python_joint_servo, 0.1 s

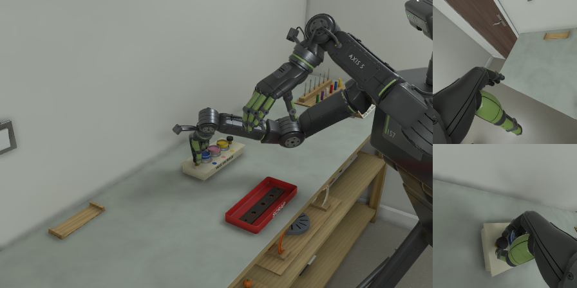R joints 44 26 -8 64 -13 -102 76, 553 -495 71, -1 -1 -100, -2 -100 1, 14, tips 15 27 124, 16 69 125, 7 44 66, -9 40 59, -21 40 54. L joints 114 18 -75 81 76 -99 60, 534 45 450, 0 0 -100, -100 0 0, 96, tips 15 12 123, 21 -106 124, 4 -106 125, -13 -107 122, -28 -104 102. Torso joints 449. Base. Camera 964 909 885, -29 -84 -46, -95 33 0
right.servo_j([0.774, 0.453, -0.134, 1.119, -0.230, -1.776, 1.326])
right.gripper.move(0.014)
right.move_thumb(0.015, 0.027, 0.124)
right.move_index(0.016, 0.069, 0.125)
right.move_middle(0.007, 0.044, 0.066)
right.move_ring(-0.009, 0.040, 0.059)
right.move_little(-0.021, 0.040, 0.054)
left.servo_j([1.992, 0.320, -1.302, 1.410, 1.324, -1.726, 1.042])
left.gripper.move(0.096)
left.move_thumb(0.015, 0.012, 0.123)
left.move_index(0.021, -0.106, 0.124)
left.move_middle(0.004, -0.106, 0.125)
left.move_ring(-0.013, -0.107, 0.122)
left.move_little(-0.028, -0.104, 0.102)
torso.move(0.449)
base.move(0.000, 0.000, 0.000)

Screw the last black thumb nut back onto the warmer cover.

right.servo_j([0.620, 0.574, -0.135, 1.342, 0.004, -1.599, 0.998])
right.gripper.move(0.015)
right.move_thumb(0.015, 0.026, 0.124)
right.move_index(0.016, 0.068, 0.125)
right.move_middle(0.007, 0.044, 0.070)
right.move_ring(-0.009, 0.040, 0.061)
right.move_little(-0.021, 0.040, 0.056)
left.servo_j([1.989, 0.321, -1.303, 1.411, 1.323, -1.724, 1.042])
torso.move(0.450)
